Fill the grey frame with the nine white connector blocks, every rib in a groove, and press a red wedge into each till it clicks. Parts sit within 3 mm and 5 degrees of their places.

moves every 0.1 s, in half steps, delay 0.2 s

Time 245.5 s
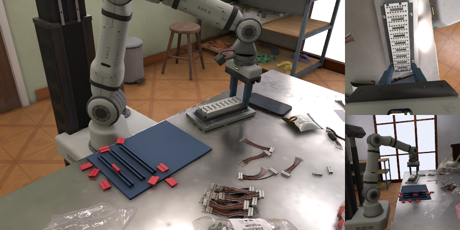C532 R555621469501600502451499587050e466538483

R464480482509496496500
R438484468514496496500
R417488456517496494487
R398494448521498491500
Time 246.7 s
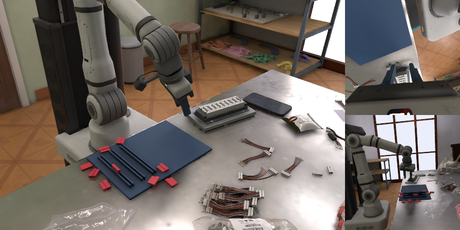C532 R507616445529591529456486589037e436537499

R403514448497538473500
R402516450492540473500
R403518448491542475500
R417520456494536478500
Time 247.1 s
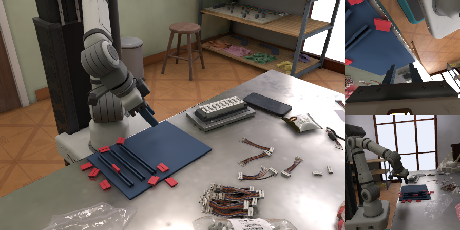C532 R488618436551584520475492596037e442538510

R435522464496528482500
R460522478499518490500
R481520489500508496500
R495514497
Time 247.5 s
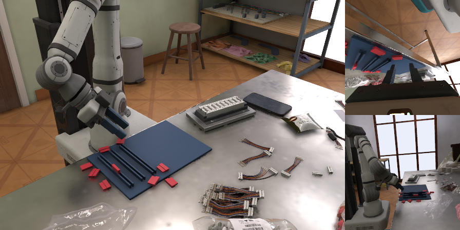C532 R468622425570571498503499600037e451538505

hold
hold
hold
hold
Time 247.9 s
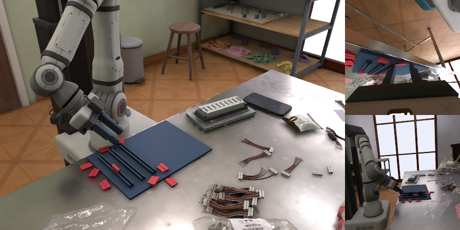C532 R466625424572570496507499600037e451537502

R502504497501502503500
R501510494500502504463
hold
hold
hold
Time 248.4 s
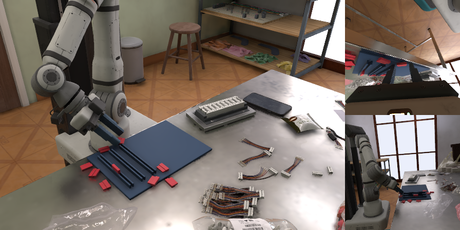C532 R466626424570571495508499600037e451537502

hold
hold
R500498500
R500490500
R502480501500498500500
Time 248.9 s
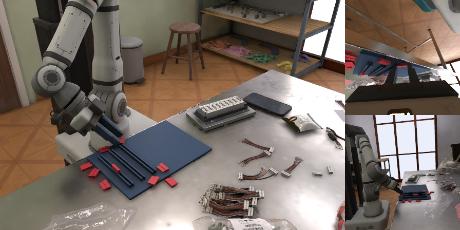C532 R466627423570571495508500600027e451537502

R510472503500494504500
R520472509503486511500
R538472519510472519500
R553472527518462529500
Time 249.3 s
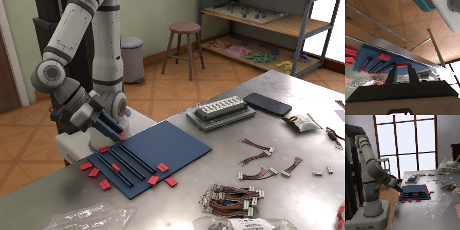C532 R466623424569572496506500600027e451537504

R565476532522456538500
R570480535521454544500
R570484535517456548500
R569486536508460551500
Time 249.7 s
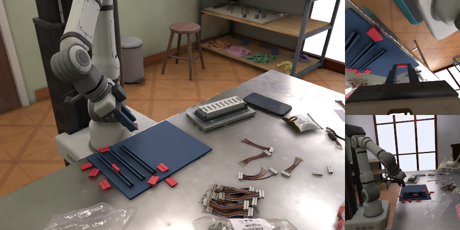C532 R477617429550584521482487597027e445537504

R571486537500462553500
R574488536490466554500
R575492537480468556500
R577492538472472555500
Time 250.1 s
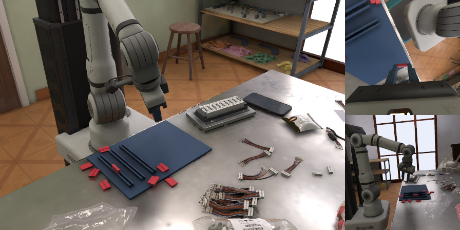C532 R492614436507593536462469587027e442536492

R582494541459476553500
R584496542448478549500
R582500541441482540500
R573504538441486531500
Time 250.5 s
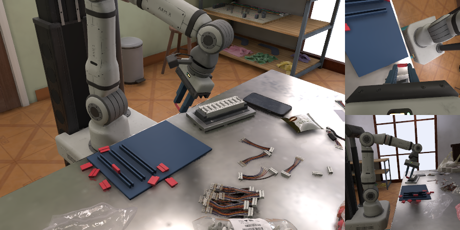C532 R509612444462591513457470585027e453536482

R557508529452490521500
R539512520465494513500
R519516511482498508500
R507516504
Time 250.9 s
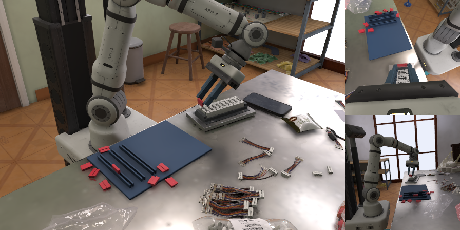C532 R525613452441576473452495588027e472539483

R500510500499500502500
hold
hold
hold
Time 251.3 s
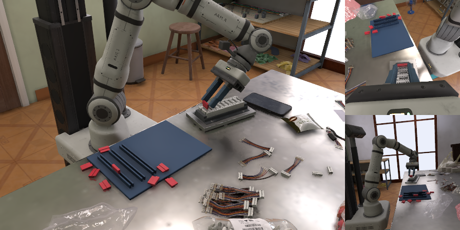C532 R527616453438570466452500588027e477541483

hold
R501504498
R501508498
R501510498
R500508500500500500510
R500506500500500500507
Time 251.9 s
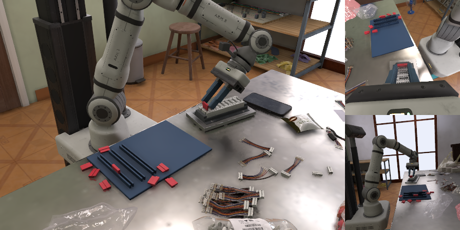C532 R527617453438570466452500588027e478541483

hold
hold
R499498502
R500490500
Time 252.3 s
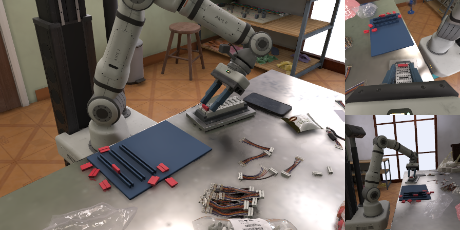C532 R527618453438570466452500588035e479541483

R500480500
R498478495
R500480488
R499492477
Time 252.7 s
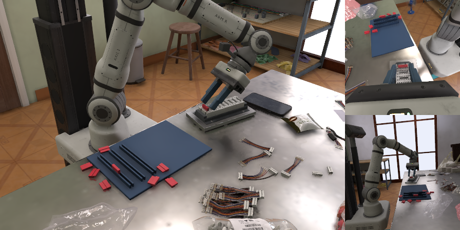C532 R527616453438570466452500588034e478541483

R500502470
R498512478
R499516493
R500518500
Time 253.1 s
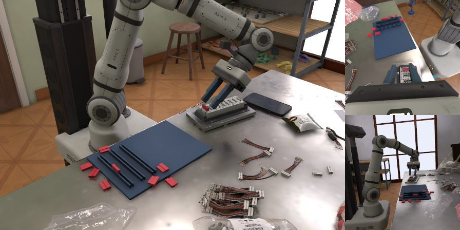C532 R527614449438571466452500588034e477541482

R500518500
R501518498
hold
hold
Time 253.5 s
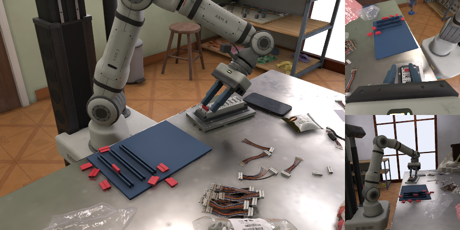C532 R527616448437570466452500588034e478541482

R501510498
R501502498499500497503
R499494497498500495500
R497486496495502493500
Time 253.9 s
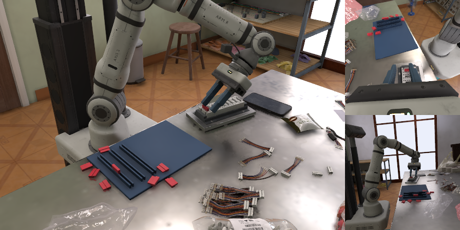C532 R527616448437570466452499588034e479541482

R492480489485514485500
R488484477473526478500
R478490465461540471500
R474494456452552467500
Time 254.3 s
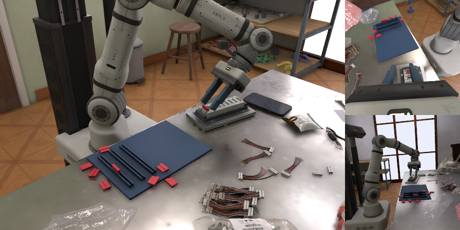C532 R526613446440572465458509590037e476540482

R471498449447558464500
R469502448445558463500
R468504450446560461500
R469506448446560461500
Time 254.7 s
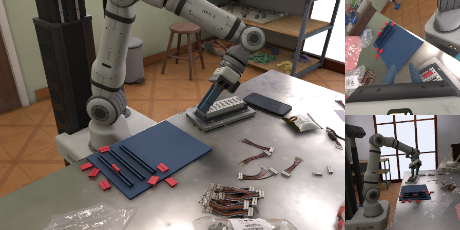C532 R520612436443572461500547588037e469539481

R469508448446560461500
R469508448446560461500
R468508446446560461500
R468510446446560461500
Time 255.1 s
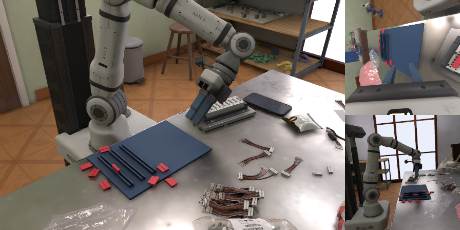C532 R513614425445572457550569552037e465538480

R467512448447560459500
R469514448447560459500
R468514446447560459500
R468516446447560459500
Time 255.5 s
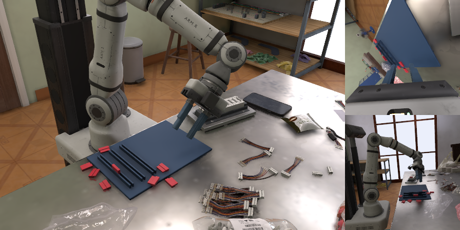C532 R507616415445570454578563502037e462537479

R467518448449558460500
R471520449452554462500
R475520459460546469500
R481522469469534478500
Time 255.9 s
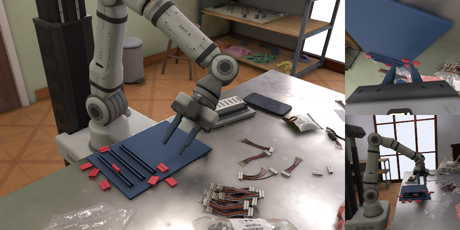C532 R499620403444567452578523442037e462538476

R487520482482520488500
R495518493
R499510497498502499500
R500504500
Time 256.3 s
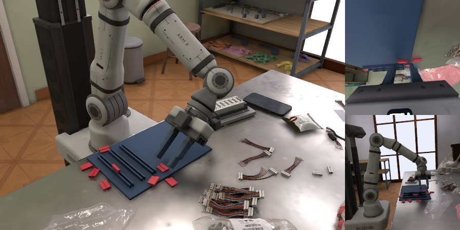C532 R495624397443566451565500424037e464538473

hold
hold
hold
R500506500499500502500
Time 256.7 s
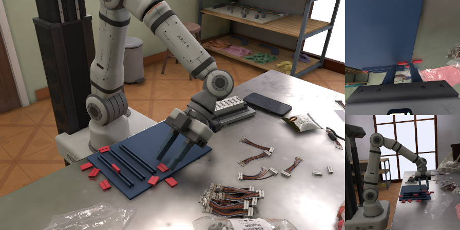C532 R495625397442566451564500424037e465539473

R499512497499500502463
R499510497
hold
hold
hold
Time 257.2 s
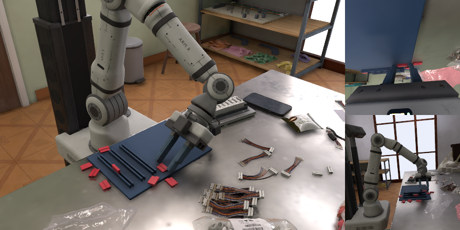C532 R495627396442565451565500424031e466539472

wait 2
R500490500
R501478503500498500500
R504470509505492503500
R511470518512484507500
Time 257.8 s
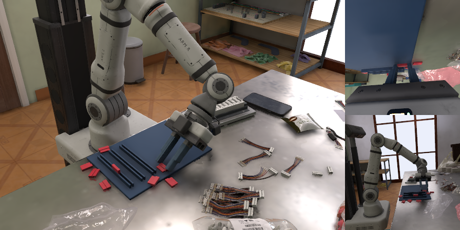C532 R495626396442565451565500424027e466539472

R519472531523472515500
R526474544534460526500
R532476554543450533500
R535478561549444536500
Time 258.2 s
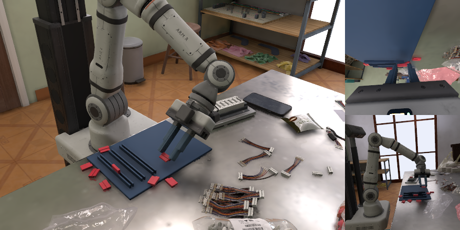C532 R498620400444567450573511433027e462538476

R537480562550440537500
R535484561552440538500
R535486561552440538500
R535488561550440537500
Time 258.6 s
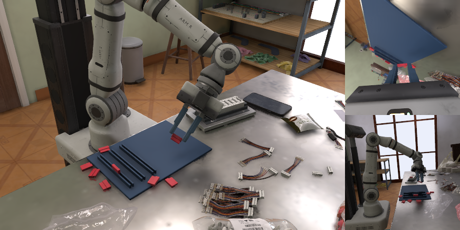C532 R505615413447570451585547476027e460537480

R536488559550440537500
R534490558550440537500
R534492558551440535500
R534492558551438535500
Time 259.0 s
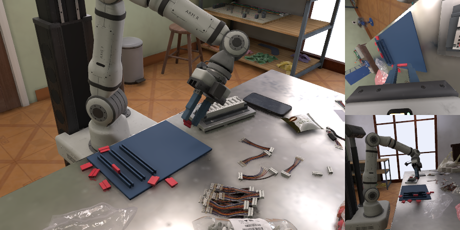C532 R513612426449573455566567534027e461537481

R534494558551438535500
R532496557551438535500
R532498557551438535500
R532500557549440534500
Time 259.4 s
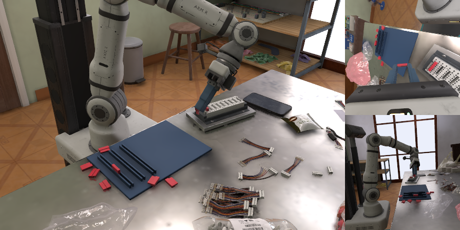C532 R520611438449576460523556579027e464538482

R532502554548444533500
R528506548545450530500
R522512535535462524500
R513516521523474517500
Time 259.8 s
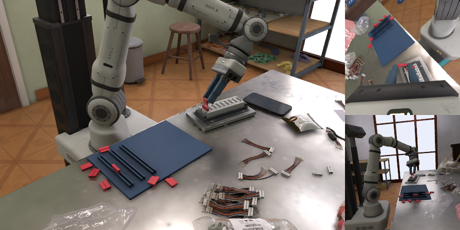C532 R528610450446577466473523593027e471539483

R506520510512488511500
R501520503
R498512499500500500500
hold
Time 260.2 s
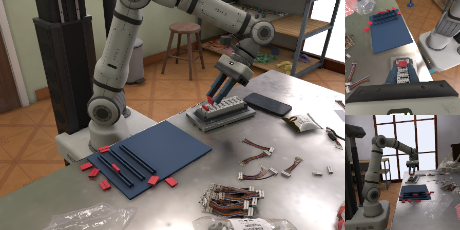C532 R531614455442576469452500588027e477541483

R500500500
hold
hold
hold
R500506500
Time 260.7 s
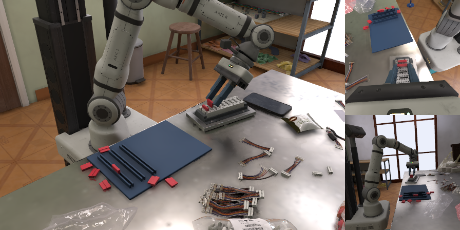C532 R531615455442576469452500588027e477541483

R500510500501498498500
R500512500
R500510500500500500510
R500508500500500500507
hold
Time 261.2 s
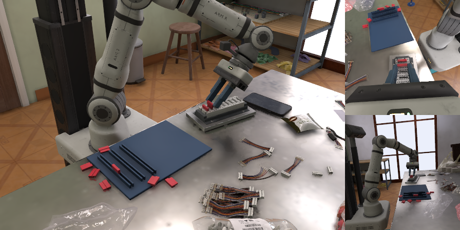C532 R531617455443576469451500587027e477541483

hold
R500498500
R500490500
R500482500
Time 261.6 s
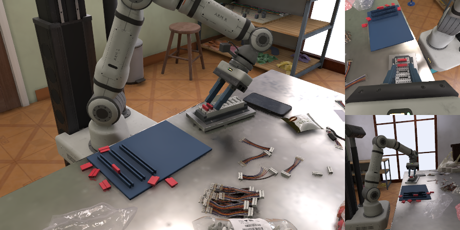C532 R531618455443576469451500587034e478541483

R501478494
R499480486
R498490476
R498502471
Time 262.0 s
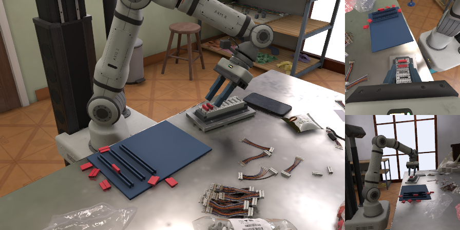C532 R531615455443576469451500587034e477541483

R500512479
R499518493
R498518499
R500520500
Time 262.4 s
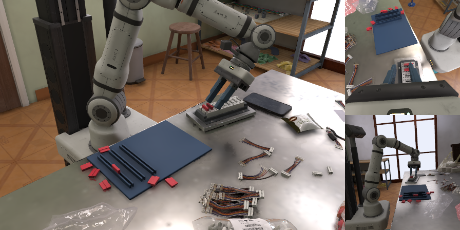C532 R531615450443576469452500587034e477541482

hold
R498518499500500500500
hold
hold
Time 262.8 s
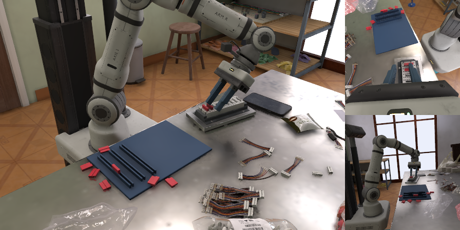C532 R531616450443576469451499587033e478541482

R498510499
R498502499499500497504
R498494499
R496486495499502497500
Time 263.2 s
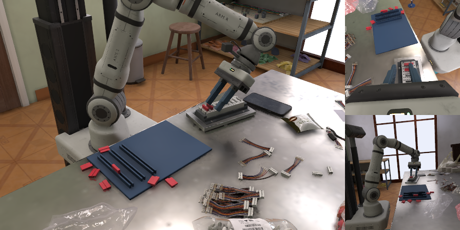C532 R531616450442576469451499587034e478541482

R487482479499510497500
R475484459498518499500
R462490433497528501500
R449496414497536505500
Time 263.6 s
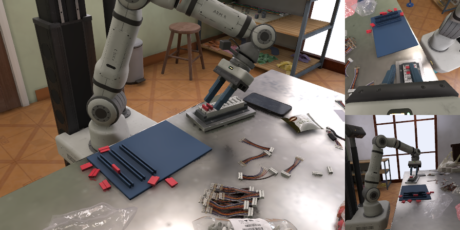C532 R529613447442576471456500590037e476541481

R441504401500542509500
R438508397500544509500
R437512396500544509500
R437514396500544509500
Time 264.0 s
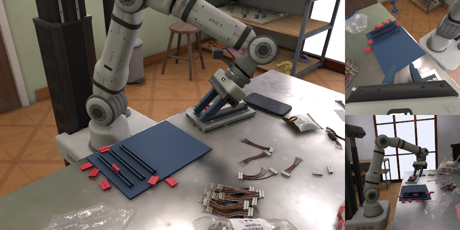C532 R517613428433574488482499598037e476541474

R439518395500542509500
R440522398500540509500
R441524401500538509500
R443526404501536507500
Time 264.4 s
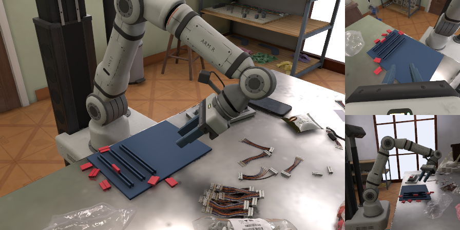C532 R504616406429569511514499599037e479545460

R453528421502528505500
R464528441502520505500
R482524467500512504500
R492522486501504503500
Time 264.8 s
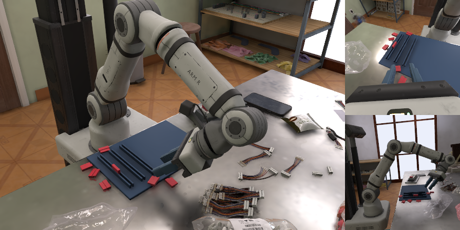C532 R493621390430566528536499593037e480552443

hold
hold
R500500500
hold
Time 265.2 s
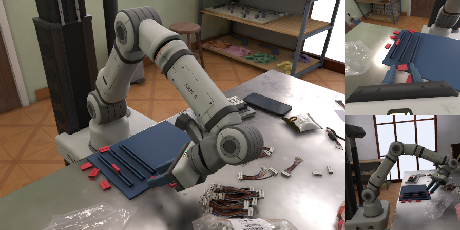C532 R491625385431564532541499591037e481556438

hold
hold
R500506500
R498510499497502501463
R498508499
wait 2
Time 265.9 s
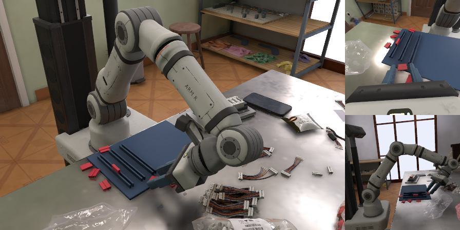C532 R491626385430565532541500591037e481556438

hold
hold
R500498500
R500490500
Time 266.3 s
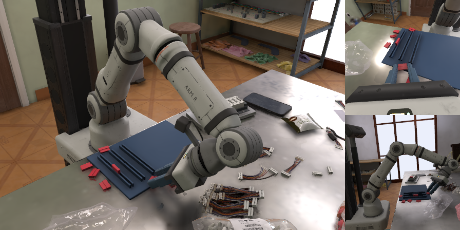C532 R490627385430565532541500591027e481556437

R502480501
R505474507493504501500
R511472518482508504500
R520472534468516508500
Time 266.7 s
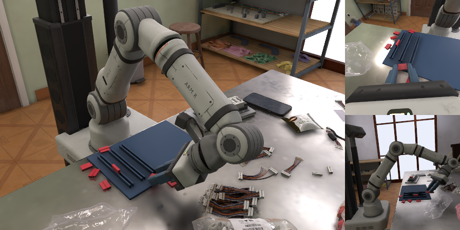C532 R491624385431565532542500591027e481556438

R528474548457524511500
R537476562445532513500
R541478574438536513500
R546480578434538511500
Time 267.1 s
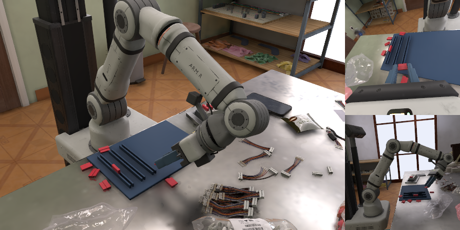C532 R496618393430567524553526581027e480551445

R545482575432540508500
R545484575432540503500
R546484578432540499500
R546486578434540495500
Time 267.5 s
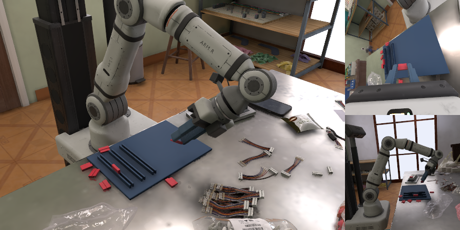C532 R505614409429570509566563540027e479546459

R544490577434540491500
R545492575436540487500
R545490575436540483500
R547492576438542479500
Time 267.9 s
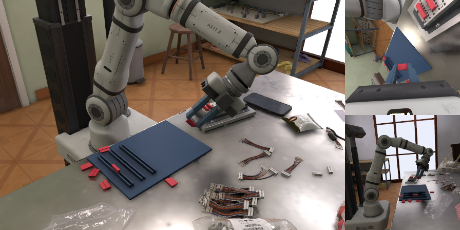C532 R515612426432573494573567486027e477542470

R544494577440544476500
R545498575443544475500
R543500574447542473500
R539504565455538475500
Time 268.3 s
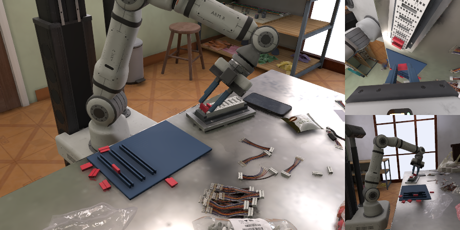C532 R525610442438576479569539439027e475541478

R532506554464534478500
R522512538474524485500
R514516524483516493500
R508520511
